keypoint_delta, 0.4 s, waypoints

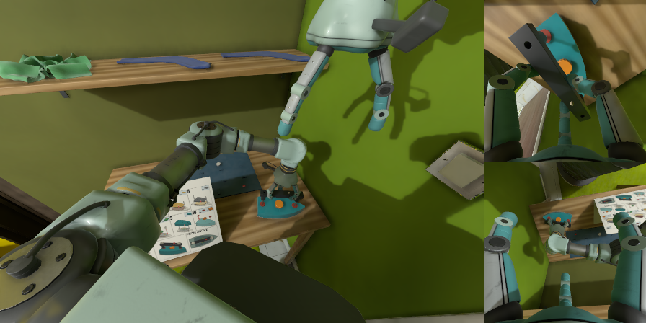R 129 129 251, 0 100 0, -91 0 42, 142, tips 0 -82 147, 71 41 147, -71 41 147. L 164 578 403, -1 100 1, 6 -1 100, 55, tips 0 12 148, 40 -25 147, -41 -25 147. Base. Camera 716, 0 70 72, 100 0 0

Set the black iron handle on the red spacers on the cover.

R500500500 L500527500499501485501501515t500484492i494512499m506512499 B500500500
